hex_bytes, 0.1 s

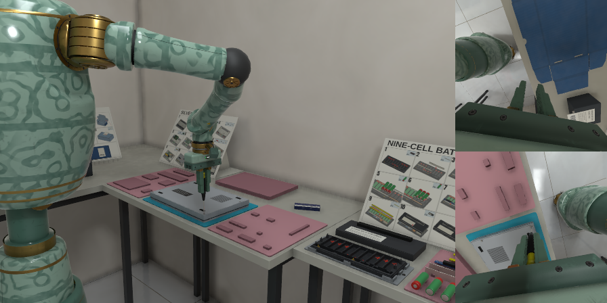R -72 388 1163, 2 100 0, -77 2 -64, 12. L -761 307 1356, 0 100 1, -25 -1 97, 22. Base. Camera 506, 0 22 97, 100 -1 0

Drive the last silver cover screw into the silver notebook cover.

7F98008007F37FDAD2FEF800800800800800800CC4800800800
